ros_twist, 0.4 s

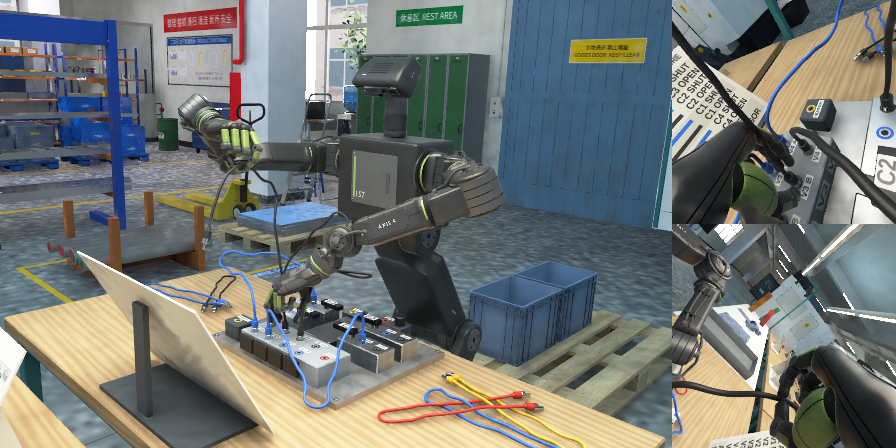R 577 76 430, 18 55 -82, -12 84 54, 0, tips 18 35 107, 22 52 109, 6 45 63, -10 43 56, -22 42 51. L 488 112 97, 0 -11 -99, -72 69 -7, 25, tips 15 -28 124, 24 -67 126, 6 -70 126, -10 -41 63, -22 -40 58. Base. Camera 1316 1103 612, -68 -70 -23, -72 69 3

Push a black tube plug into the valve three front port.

right_twist: {linear: {x: 0.000, y: 0.000, z: 0.000}, angular: {x: 0.00, y: 0.00, z: 0.00}}
right_gripper: {position: 0.000}
right_thumb: {thumb_x: 0.000, thumb_y: 0.000, thumb_z: 0.000}
right_index: {index_x: 0.000, index_y: 0.000, index_z: 0.000}
right_middle: {middle_x: 0.000, middle_y: 0.000, middle_z: 0.000}
right_ring: {ring_x: 0.000, ring_y: 0.000, ring_z: 0.000}
right_little: {little_x: 0.000, little_y: 0.000, little_z: 0.000}
left_twist: {linear: {x: 0.025, y: 0.024, z: 0.106}, angular: {x: -0.02, y: 0.01, z: -0.02}}
left_gripper: {position: 0.034}
left_thumb: {thumb_x: -0.001, thumb_y: 0.016, thumb_z: -0.001}
left_index: {index_x: 0.000, index_y: -0.011, index_z: 0.000}
left_middle: {middle_x: 0.000, middle_y: 0.000, middle_z: -0.003}
left_ring: {ring_x: 0.000, ring_y: 0.002, ring_z: 0.004}
left_little: {little_x: 0.000, little_y: 0.000, little_z: 0.000}
cmd_vel: {linear: {x: 0.000, y: 0.000}, angular: {z: 0.000}}
